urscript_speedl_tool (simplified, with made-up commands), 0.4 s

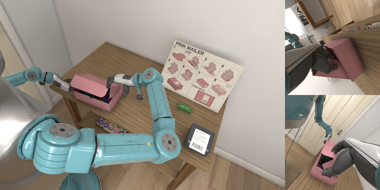R -76 640 554, -33 94 8, -84 -33 42, 73, tips 15 3 125, 21 91 126, 4 91 125. L -310 745 696, 64 36 68, -66 -19 73, 0, tips 14 -39 123, 19 -53 125, 5 -51 123. Base. Camera 841, 6 76 64, 100 -8 0

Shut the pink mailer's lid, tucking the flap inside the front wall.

right: speedl(in_tool([-0.001, 0.073, -0.010, -0.05, 0.34, 0.66]), a=5)
right: rq_move(62)
right: set_thumb([0.000, 0.000, 0.000])
right: set_index([0.000, 0.000, 0.000])
right: set_middle([0.000, 0.000, 0.000])
left: speedl(in_tool([0.000, 0.000, 0.000, 0.00, 0.00, 0.00]), a=5)
left: rq_move(255)
left: set_thumb([0.001, 0.005, 0.002])
left: set_index([0.000, 0.003, -0.003])
left: set_middle([0.002, 0.004, -0.004])
set_base([0.000, 0.000, 0.000])
